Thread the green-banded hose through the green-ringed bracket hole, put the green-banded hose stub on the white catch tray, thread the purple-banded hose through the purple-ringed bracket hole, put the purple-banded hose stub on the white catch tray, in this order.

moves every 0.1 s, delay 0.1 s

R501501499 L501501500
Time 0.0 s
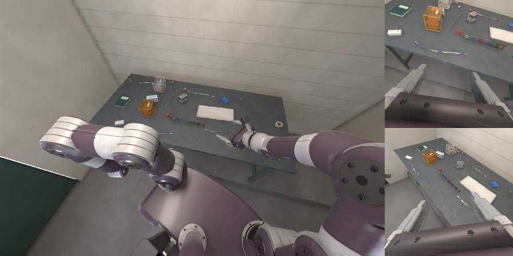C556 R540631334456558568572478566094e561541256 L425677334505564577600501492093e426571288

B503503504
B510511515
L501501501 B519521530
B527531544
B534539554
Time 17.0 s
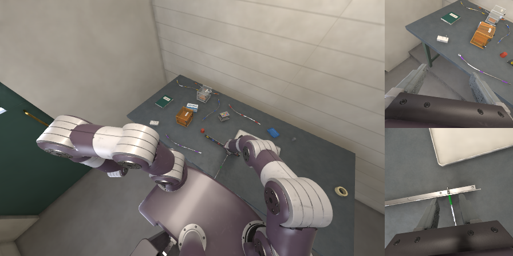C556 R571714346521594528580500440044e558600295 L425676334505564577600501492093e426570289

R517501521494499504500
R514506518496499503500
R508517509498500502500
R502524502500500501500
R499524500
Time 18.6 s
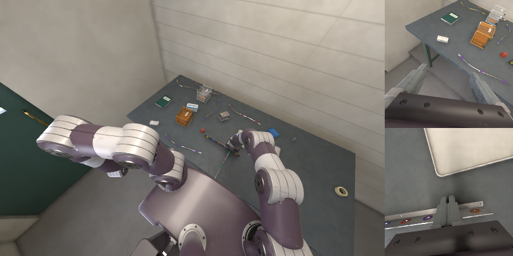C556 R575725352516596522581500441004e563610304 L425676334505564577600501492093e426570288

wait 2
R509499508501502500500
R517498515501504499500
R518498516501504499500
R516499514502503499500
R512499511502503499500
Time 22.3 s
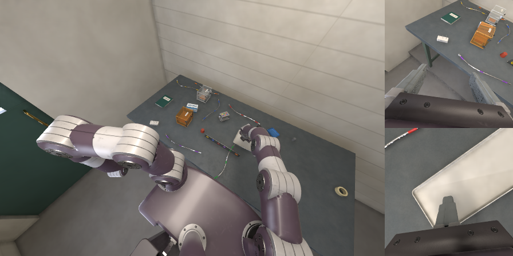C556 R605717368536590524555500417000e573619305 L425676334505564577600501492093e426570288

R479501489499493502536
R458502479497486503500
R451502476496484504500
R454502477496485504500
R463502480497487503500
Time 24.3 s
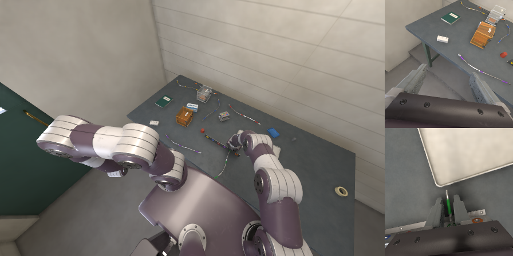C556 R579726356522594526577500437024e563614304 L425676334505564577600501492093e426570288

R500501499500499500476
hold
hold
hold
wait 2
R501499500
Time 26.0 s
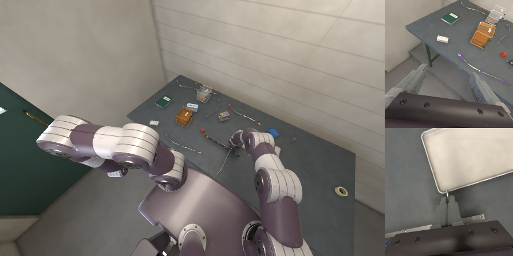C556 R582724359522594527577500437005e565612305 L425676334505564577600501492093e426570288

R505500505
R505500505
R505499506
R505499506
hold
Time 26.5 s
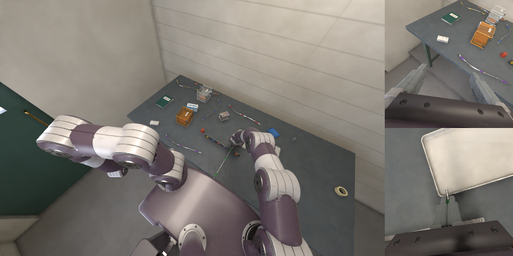C556 R583724361521594526577500437005e566613306 L425676334505564577600501492093e426570288

hold
R503499506
R504498507
R506498509
R507498510
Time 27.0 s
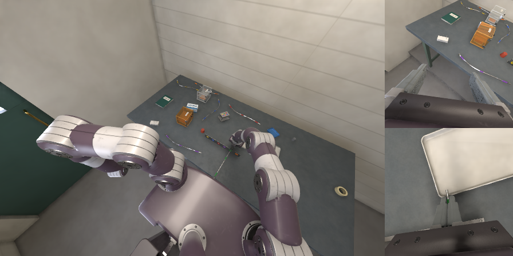C556 R584723361521594525577500437005e567614306 L425676334505564577600501492093e426570289

R508498511
R508498512
R505502505
hold
hold
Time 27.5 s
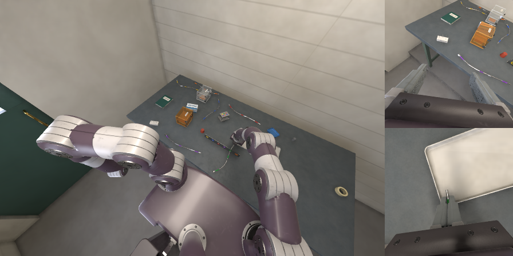C556 R586723364522594527577500437005e567615306 L425676333505564577600501492093e425570288

R500499499
hold
hold
R511501503499504501500
R520500507499509501500
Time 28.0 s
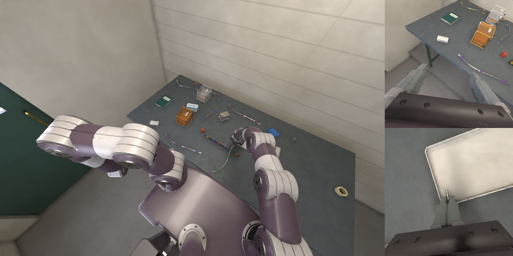C556 R588722365522594526576500435005e568616306 L425676334505564577600501492093e426570288

R527499505501512500500
R530498502503514497500
R530498499504516495500
R528498498504515494500
R525499498503513495500
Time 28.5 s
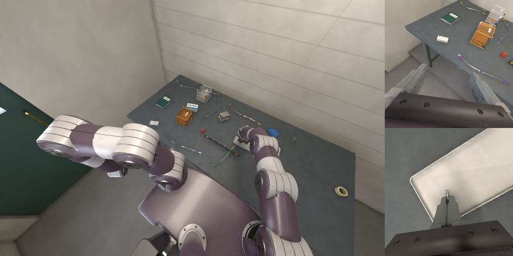C556 R602721367533592523557500418005e573620305 L425676334505564577600501492093e426570288

R520501499502511497500
R513506499500507500500
R507508499499503502500
R504509499498501503500
R501507499499500503500
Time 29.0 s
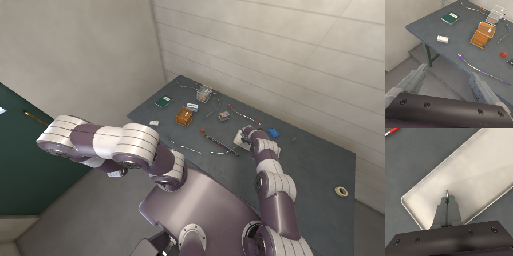C556 R609724367535592518547500412005e575627304 L425676334505564577600501492093e426570288

R500505499499500502500
hold
hold
hold
R500501499500500500521
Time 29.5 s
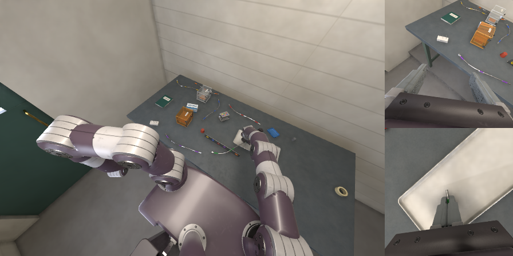C556 R608725367533593517547500412005e575629304 L425676334505564577600501492093e426570288

hold
hold
hold
R501499499
R501490499
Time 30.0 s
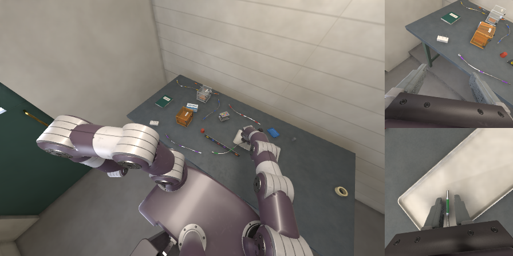C556 R608725367533593517547500412026e575629304 L425676334505564577600501492093e426570288

R500480498
R499469497
R497461494
R492454488
R487452482
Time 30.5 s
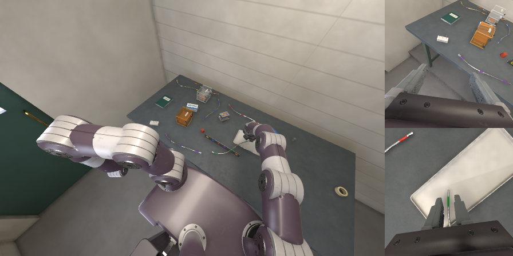C556 R607707364533593518547500412026e575607305 L425676334505564577600501492093e425570288

R484452478
R484457477
R489474484
R496492493
hold
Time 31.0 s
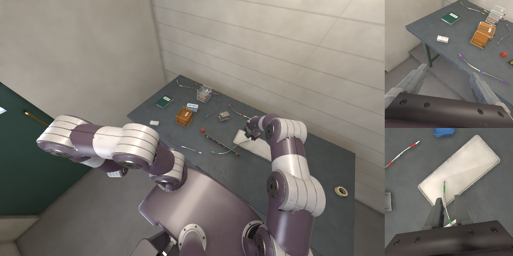C556 R601690357533593518547500412026e572586301 L425676334505564577600501492093e426570288

hold
hold
hold
R500500498
R501500498
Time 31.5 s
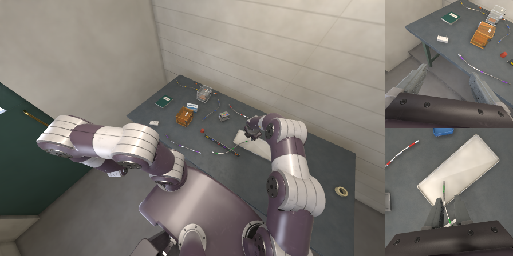C556 R601690357533593517547500412026e571586301 L425676334505564577600501492093e426570288

R501500498
hold
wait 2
L502502500500501500500
L507504504499505500500
L514508510498510500500
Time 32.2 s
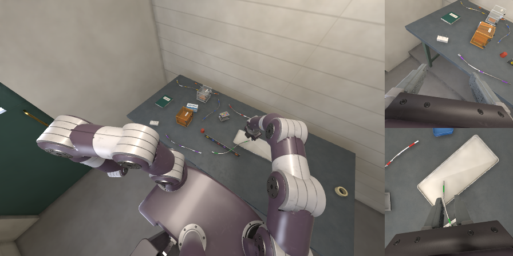C556 R601690356533593517547500412026e571586300 L426676334507564577600501491093e425571289

L521512515496515501500
L528517519495519501500
L535520521494524502500
L542522520493528503500
L548524519493531504500
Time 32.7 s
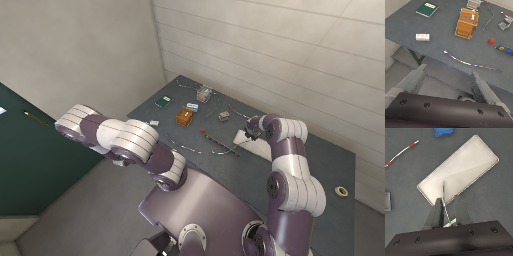C556 R601690356533593517547500412026e572586300 L440684344530571564590501457093e427575307

L552527516493533505500
L554528513493535506500
L555529509494537507500
L554528505495537508500
L552528501497536509500
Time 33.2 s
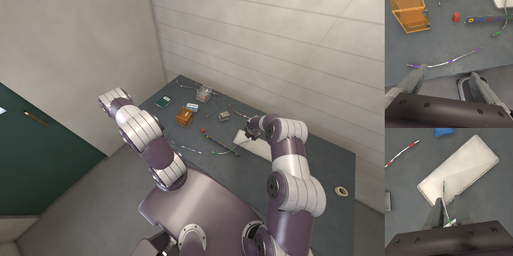C556 R601690356533593517547500412026e571586300 L468699352551582526546499411093e443584334

Re500499501 L549526498498534509500e552515531
L545524496499532509500
L540521494501529508500
L535519493501525507500
L529516494502521506500
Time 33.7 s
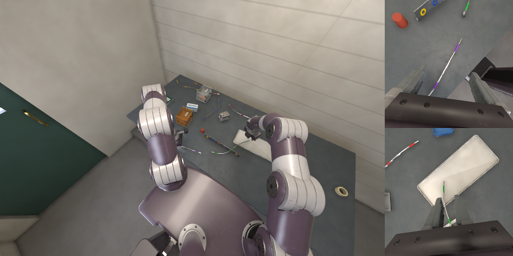C556 R600690356533593517547500412026e571585300 L491712351543590495489500401093e469592347

L522512495502517504500
L515508495501512503500
L509504497501506502500
hold
L501501498
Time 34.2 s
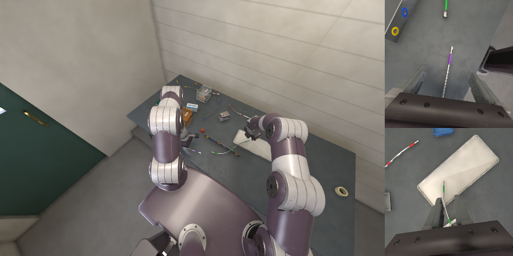C556 R600690356533593517547500412026e571585300 L500717349535593487466500406093e480594349

hold
hold
hold
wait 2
L500501497
hold
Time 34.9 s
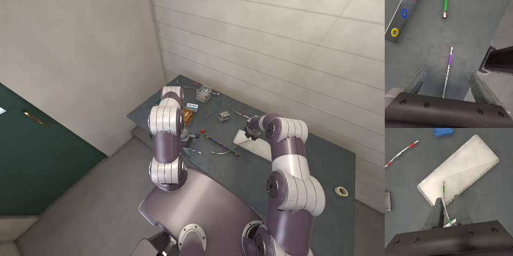C556 R600690356533593517547500412026e571585300 L500717349535593487466500406093e480595349

hold
L501500499
hold
L502505498500501500460
L504514498500502500460
L505519498500502500460
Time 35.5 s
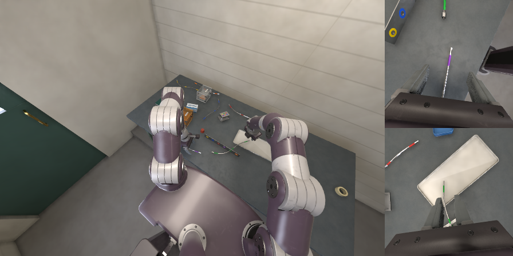C556 R600690356533593517547500412026e571585300 L501719348535593486465499406053e481597349

L503518498501501500472
L501512498
hold
L500501499
hold
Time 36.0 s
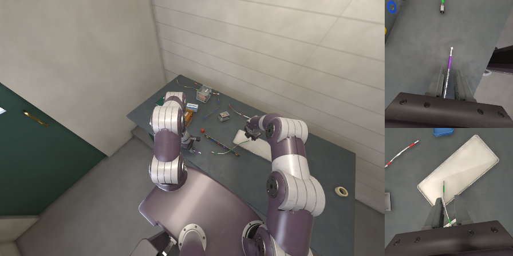C556 R600690356533593517547500412026e571585300 L502724348535593487464500407025e481602350

hold
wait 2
L500502498
L500504498
L500506499
L500506499
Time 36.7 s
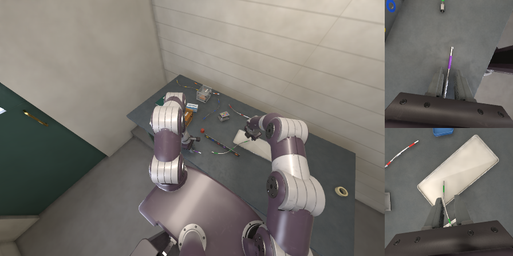C556 R600690356533593517547500412026e571585300 L502726348535593487464500407025e481604350

L500506499
L500500499
hold
hold
hold
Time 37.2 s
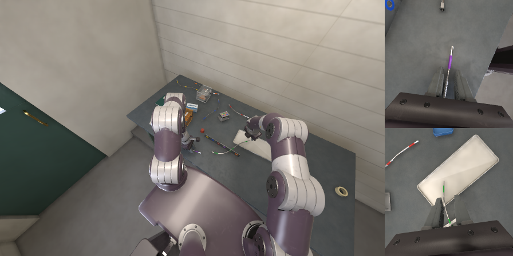C556 R600690356533593517547500412026e571585300 L502726348535593487464500407025e481604349

hold
hold
L501501499500500500474
hold
hold
hold
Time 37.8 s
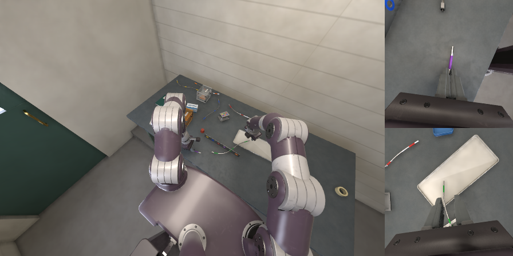C556 R600690356533593517547500412026e571585300 L502726348535593487464500407004e481604350

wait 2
L500486498
L500470499500499500500
L499457499500496500500
L499451499499493500500
L498447500499490500500
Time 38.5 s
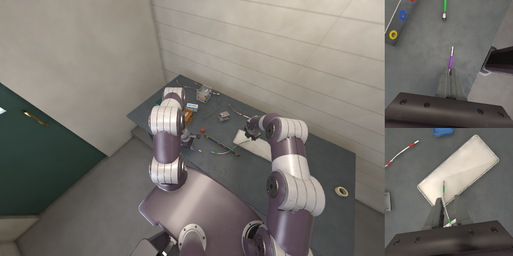C556 R600690356533593517547499412026e571585300 L501712349535593489468501405004e481587346

L496445500499489499500
L494445501499488499500
L492446502499487500500
L490447504499486500500
L486448506499484500500
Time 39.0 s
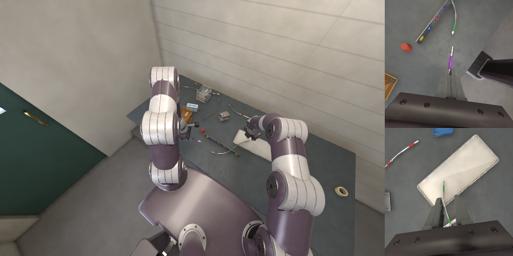C556 R600690356533593517547499412026e571585300 L498683351537593497490501401004e477560334

L481454509499482500500
L479461510499483500500
L485477506499489500500
hold
L500501499500499500500
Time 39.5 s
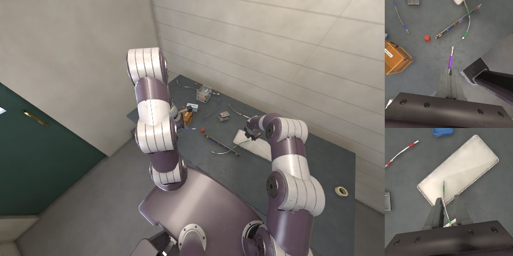C556 R601690356533593517547500412026e571585300 L490663356537593506515500401004e473547323

hold
hold
hold
B500498500
B500492500
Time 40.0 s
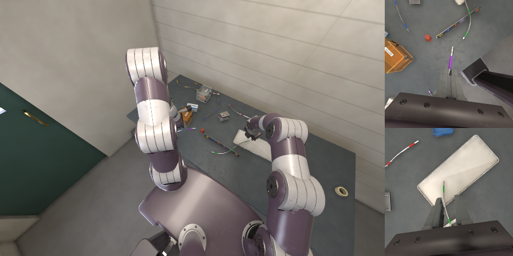C556 R600690356533593517547500412026e571585300 L490663355537593506515500401004e473547323

L501500498 B501483500
B502472500
B502462499
B503453499
B503445499
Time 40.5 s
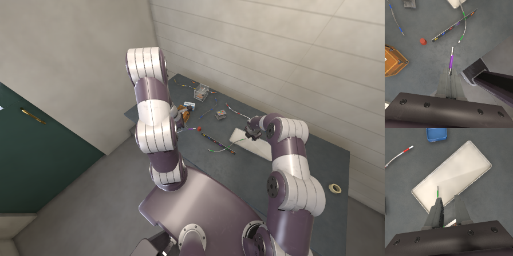C556 R602690356533593517547499412026e575585298 L491663355537593506515500401004e477547321

B504439499
B504435499
B504433499
B504432499
B504432499
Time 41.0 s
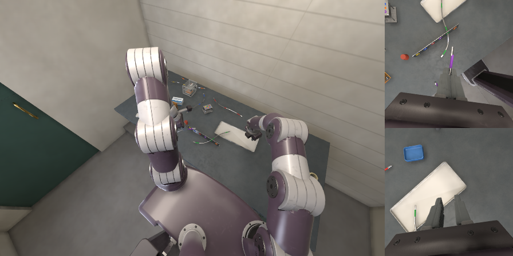C556 R601690356533593517547500412026e574585298 L490663355537593506515500401004e476547321

B503435500
B503438499
B503445499
B503453499
B503461500
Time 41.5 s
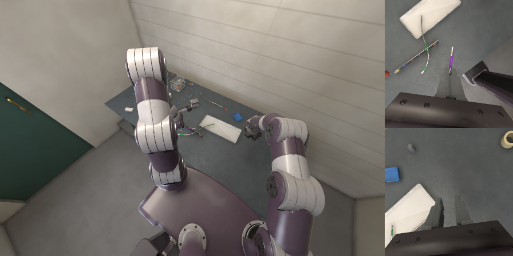C556 R600690357533593517547500412026e572585300 L489663356537593506515500401004e474547323

B502471500
B501482500
B500492500
hold
hold
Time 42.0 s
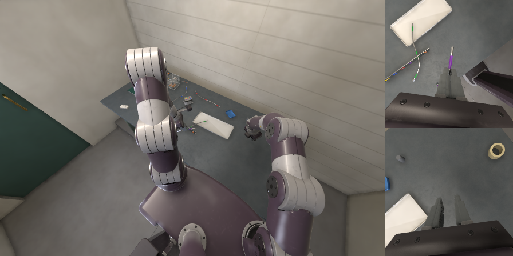C556 R600690357533593517547500412026e570585301 L489663356537593506515500401004e471547324

hold
hold
hold
hold
hold
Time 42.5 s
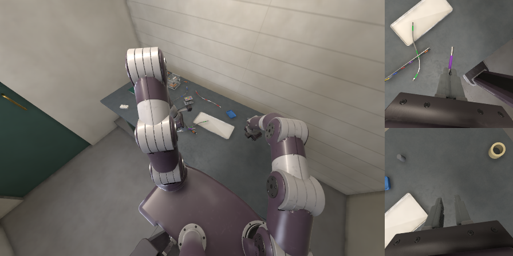C556 R600690356533593517547500412026e571585300 L490663355537593506515500401004e472547323

hold
hold
L488494505500492500500
L475488512500485500500
L467493517500482500500
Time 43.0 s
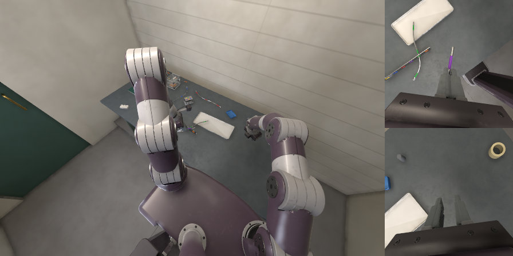C556 R600690356533593517547500412026e571585300 L486662357537593508523500403004e470546321

L465504519500481500500
L468517522500481501500
L474527522501481501500
L481537522501482501500
L487545521501483501500
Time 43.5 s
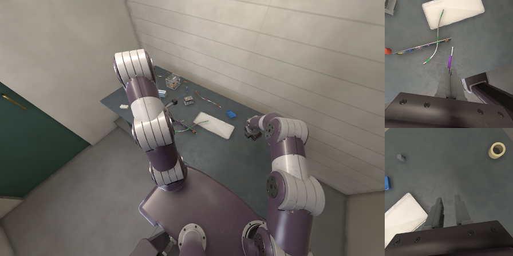C556 R601690356533593517547500412026e571585300 L470669369532593520554499416004e462555330

L493549520501484501500
L497550519501485501500
L501551517501487501500
L503551515501488501500
L505548513501490501500
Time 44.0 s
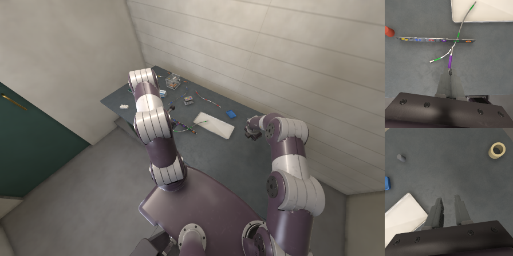C556 R601690356533593517547500412026e571585300 L468695379526593527574499433004e460579343

L506545512501492500500
L506537509502495500500
L505528506
L503516503
hold
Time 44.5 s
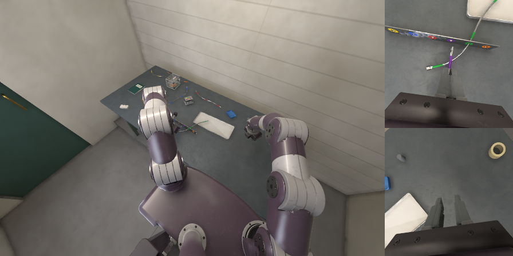C556 R601690356533593517547500412026e571585300 L470715385523593530581499441004e462596347

hold
hold
hold
hold
hold
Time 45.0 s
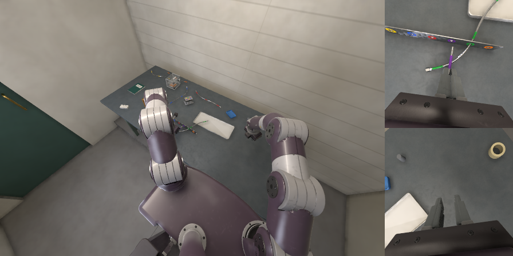C556 R601690356533593517547500412026e571585300 L470716385522593530581500441004e463596347

hold
L502507502
L502514505
L502515505
L502511504
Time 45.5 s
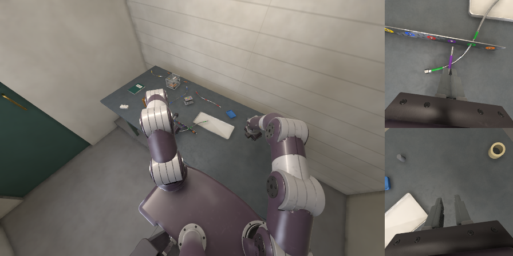C556 R601690356533593517547500412026e571585300 L471719387523593530581499441004e463601349

L501506501
hold
hold
hold
hold
